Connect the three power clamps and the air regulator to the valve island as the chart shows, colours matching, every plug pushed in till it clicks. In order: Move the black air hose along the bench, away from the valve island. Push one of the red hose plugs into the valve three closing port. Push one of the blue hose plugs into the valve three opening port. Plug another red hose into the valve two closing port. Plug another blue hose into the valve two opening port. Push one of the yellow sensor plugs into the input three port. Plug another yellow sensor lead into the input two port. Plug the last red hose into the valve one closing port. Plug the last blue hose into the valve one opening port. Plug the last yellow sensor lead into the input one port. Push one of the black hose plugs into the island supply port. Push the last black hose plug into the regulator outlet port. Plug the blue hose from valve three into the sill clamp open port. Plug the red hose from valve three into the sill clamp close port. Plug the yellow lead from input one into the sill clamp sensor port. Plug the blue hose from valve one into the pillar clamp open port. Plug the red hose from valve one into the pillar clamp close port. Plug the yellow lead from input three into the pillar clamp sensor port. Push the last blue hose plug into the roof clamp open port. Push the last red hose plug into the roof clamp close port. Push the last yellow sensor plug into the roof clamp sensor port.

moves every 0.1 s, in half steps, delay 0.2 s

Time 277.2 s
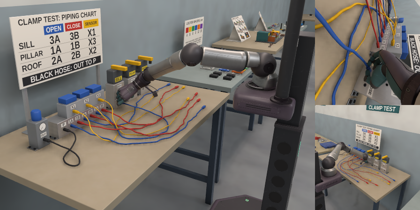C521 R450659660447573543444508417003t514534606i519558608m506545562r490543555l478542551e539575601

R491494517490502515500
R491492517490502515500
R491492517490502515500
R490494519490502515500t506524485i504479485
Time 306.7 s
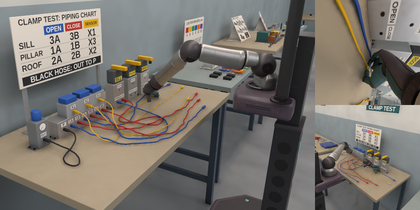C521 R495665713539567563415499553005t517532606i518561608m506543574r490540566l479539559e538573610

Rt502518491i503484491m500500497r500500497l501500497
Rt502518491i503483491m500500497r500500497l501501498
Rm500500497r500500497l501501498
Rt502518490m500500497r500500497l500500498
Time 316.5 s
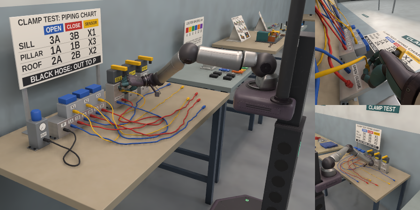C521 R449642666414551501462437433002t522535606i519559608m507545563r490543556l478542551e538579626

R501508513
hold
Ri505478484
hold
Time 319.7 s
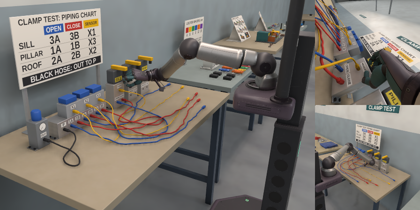C521 R455634670413550501462436433010t517529606i517565608m507543574r491540566l479539559e538574626

R563492474
R588490465500502500500e504466454
R607488458501506497500e507458443
R615492463502516492500e511452434
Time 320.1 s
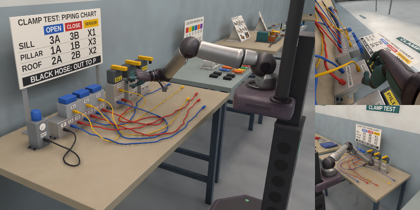C521 R459634668413550501462436434012t517528606i517566608m507543574r491540566l479539559e539571623

R613496473504526486500
R602500486504536482500
R592502497504540479500
R584506503505542476500
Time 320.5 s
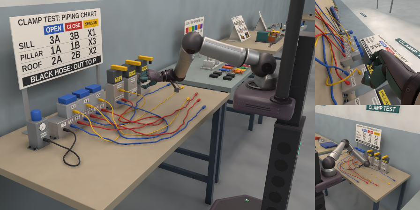C521 R478633662415553508455438436012t517527606i517566608m507543574r491540566l479539559e540563613

R581506505506542478500
R581506505506542478500e530456435
R581506505506544478500e534458433
R580506504505544476500e537460431
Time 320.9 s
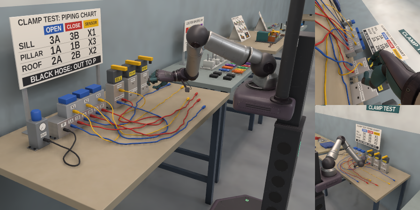C521 R492634663426562528435446447012t517527606i517566608m507543574r491540566l479539559e544554603

R578506505505544476500
R578506505505542476500
R579506506506542478500
R578506505506544478500
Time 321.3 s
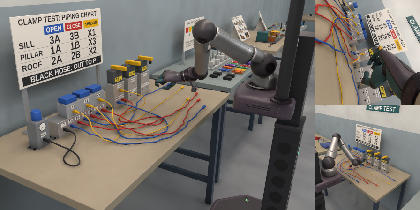C521 R505635664444569546418457464012t517527606i517566608m507543574r491540566l479539559e550548593

R578506505506544478500
R578506505506544478500
R579506506506544478500e551486431
R579506506506544478500e550494429
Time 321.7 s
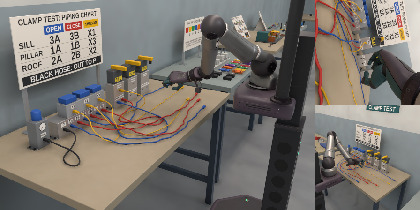C521 R517636665462572558408467481012t517527606i517566608m507543574r491540566l479539559e557542583

R578506505506544478500e550502426
R578506505506544478500e549510427
R578506505505542476500e546522426
R578506505505542476500e541532426
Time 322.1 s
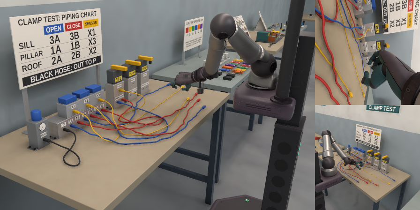C521 R532638667490573567402480507012t517527606i517566608m507543574r491540566l479539559e565540572

R579508506506542478500
R582518507506542478500
R586532507505540481500
R582552507503530485500
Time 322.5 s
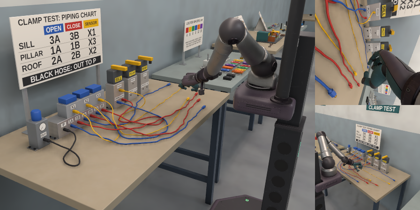C521 R546639667515571568405492530012t517527606i517566608m507543574r491540566l479539559e572544561

R575566506503520489500
R560568505
R549562505
R534546504500502500500
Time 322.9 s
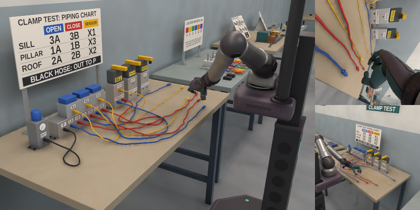C521 R560646668534567566412499547012t517527606i517566608m507543574r491540566l479539559e571556554

R524532502
hold
hold
R503502501
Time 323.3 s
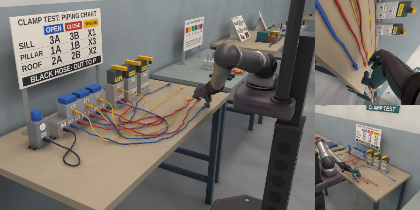C521 R566655669536566565413500548012t517527606i517566608m507543574r491540566l479539559e566566553

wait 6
R501500502
hold
hold
R500506500
R499514498
R498528497500502500500
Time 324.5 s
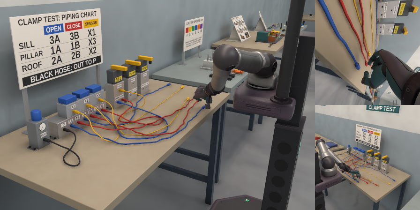C521 R566656669536567565413500549012t517527606i517566608m507543574r491540566l479539559e566567553

R498538497
R499544498
R500542500498502501500
R501532502
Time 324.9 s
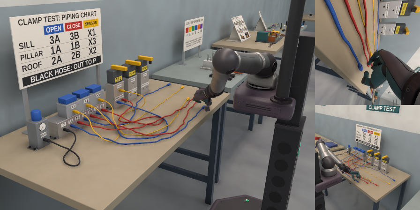C521 R566658668537566565413500549012t517527606i517566608m507543574r491540566l479539559e565571552

R502524499
hold
R502506499
hold
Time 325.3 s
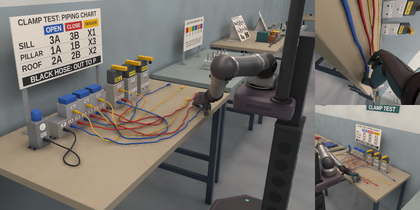C521 R566665668537567564413500550012t517527606i517566608m507543574r491540566l479539559e564577552

hold
Rt501504501i501495501
hold
hold
Rt501503500i501494500
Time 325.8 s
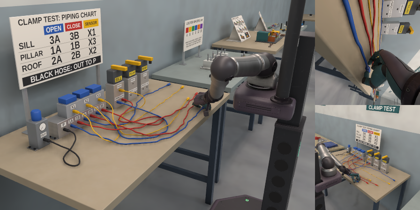C521 R566665668537567564413500550012t517528606i517567608m507543574r491540566l479539559e564578552

hold
Rt501498500i501494500
Rt501496500i501494500
hold
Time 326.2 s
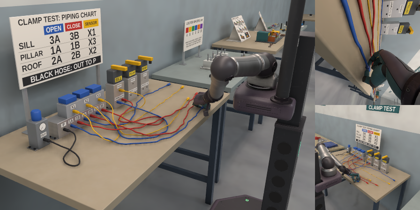C521 R565665668537567564413499550006t517532606i518563608m507543574r491540566l479539559e564577552

Rt500498500i501494499
hold
Ri501495500
Ri500497500
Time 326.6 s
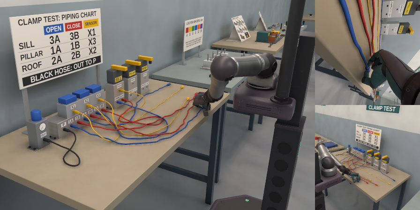C521 R565665668537567564413499550008t517529606i518560608m507543574r491540566l479539559e564577552

Rt501507498i501493497m500500499r500500498l500500499
Rt502515494i503487492m500500497r500500497l500500497
Rt502520491i504482489l501500497
Rm500500497r500500497
Rt502518490i503482489m500500497r500500497l501501498
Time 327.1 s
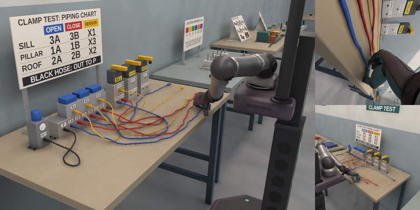C521 R566665668537567564413499550005t517531606i518558607m507543573r491540565l479539559e564577552

Rm500500497l500500498
Rm500500497r499500497l500500498
Rm500500497l500500498
Rm500500497r500500497l500501498
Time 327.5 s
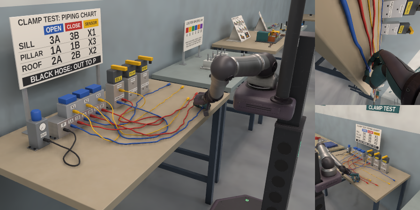C521 R566665668537567564413500550003t517533606i519558607m507543568r491540561l479540555e564577552

hold
Rm500501498r500501498l500501498
R501498502t503516490i504482489m500501498
R499486503501500497500
R494464506503498498500t503515491i504483490m500501499r500501499l500501499
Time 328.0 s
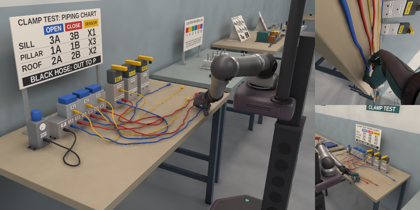C521 R566665668537567564413500550003t517533606i519558607m507544565r490540558l479540552e564577552

R487444510505494497500t501514492i503484491m500501499
R469438515507484496500t499510494i502489494m500501499r500501499
R448444522510472497500t498506495i502493496r499501499
R429458528511462496500
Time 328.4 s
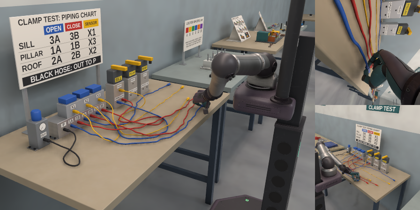C521 R565661668537566565413500549003t520533607i518557608m507545563r490541556l478542551e565573552

R417470532511456496500t498508495i502491495r500502499
R413478533510454497500t499509494i501489494r500501500
R414482534510454497500t500511494i502487493
R414482534510454497500t500513492i503486491
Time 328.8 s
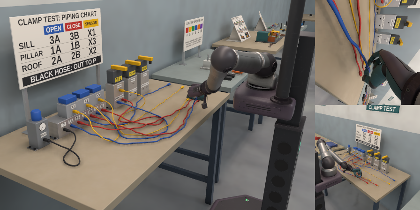C521 R554653672526561575405500532004t519533607i520558608m507545562r490542556l478542551e563569555

R414482534510454497500t500514491i503484490e458516548
R414482534510452497500t501515491i504484490e458518551
R416482533510452497500
R416482533510452497500
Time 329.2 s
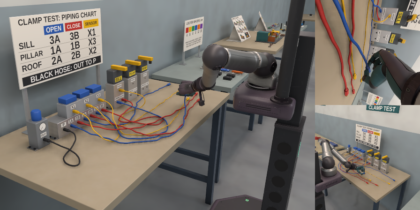C521 R540650678509557582401502510004t518533607i518558608m507545562r490543556l478542551e556569563

R416484533510452497500t500515490
R416484533510452497500
R415488529507452496500
R416492522503454496500e467516564
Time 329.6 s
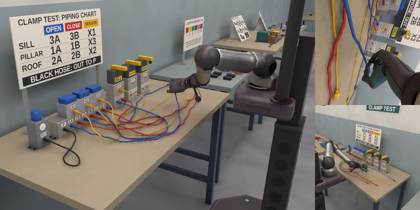C521 R523647684486552584402505480004t519533607i518558608m507545562r490543556l478542551e549572573

R418500514499454494500
R421508505492454490500t499513491i503485491
R422514500489454488500t499512492i503487492
R423516497489454488500i503486492
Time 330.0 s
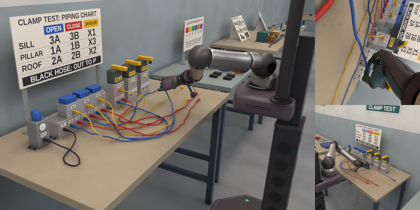C521 R508646687465550579411508456004t519533607i518558608m507545562r490543556l478542551e544574583

R425518496489456488500t500514491i504484490
R424520495488456486500t500515490e482520570
R424520495488456486500e483524569
R421526498488460486500e484532571
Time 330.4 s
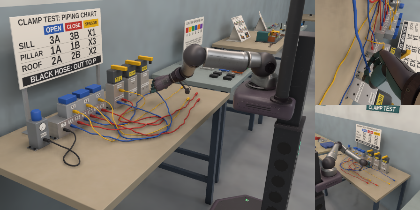C521 R494649686450557565426511434004t519533607i518558608m507545562r490543556l478542551e540575594

R423532502489466488500
R430534507491474491500
R442534507493482492500
R458526507
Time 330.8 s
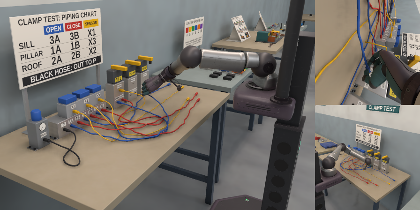C521 R482653685443564551442512420003t519533607i518558608m507545562r490543556l478542551e538579605

R473518506498494497500t499513492i503485491
R486508503t499511493i503487492
Rt498507495i502491495r500501499
Rt499505496i502492496
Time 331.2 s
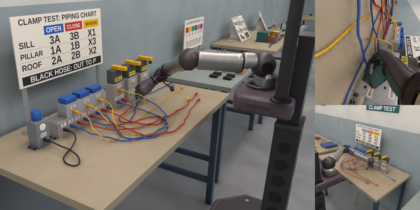C521 R472659686441569542451511414003t518533607i518558608m507545562r490543556l478542551e537584612

hold
Rt499505496
hold
hold
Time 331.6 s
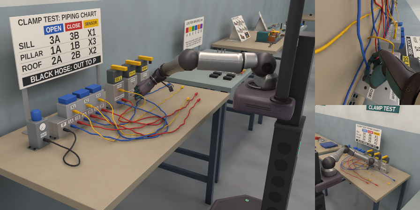C521 R471659686441569542451511413003t518533606i519558608m507545562r490544555l478542551e537584613

R499496503
R497494506
R490492510498500501500
R486492512
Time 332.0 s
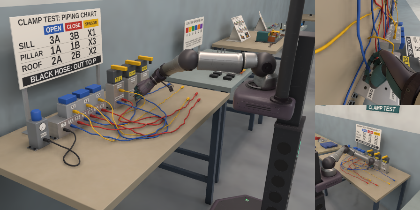C521 R471659686441569542451511413003t517533606i519558608m507545562r490544555l478542551e537584613

R485494511
R487496510
R490498508
R492498507
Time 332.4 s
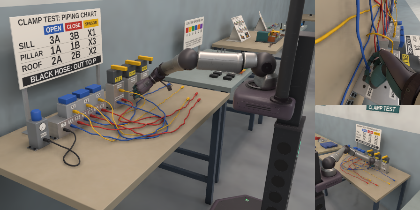C521 R469658688441569541451510413003t517533606i519558609m507545562r490544555l478542551e537584615

R494498506
R494498506
Rt500506496i501491494
Rt500508496i501489494r500500501
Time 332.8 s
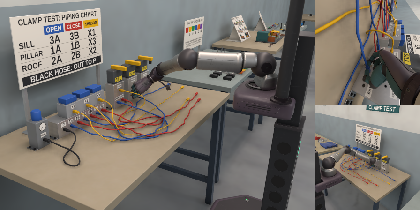C521 R467658689441569541451510413003t517533606i519558608m507545562r490544555l478542551e537584617

Rt500509495i501488493
Rt500511493i502486492
Rt500513492i503485491
Rt501514491i504483489
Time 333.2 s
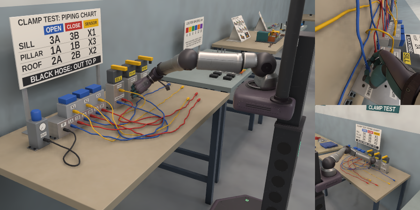C521 R466658689441569541452510413003t518533606i519558608m507545562r490543556l478542551e537585617

hold
hold
Ri503484490
R500498504t501518488i504480486
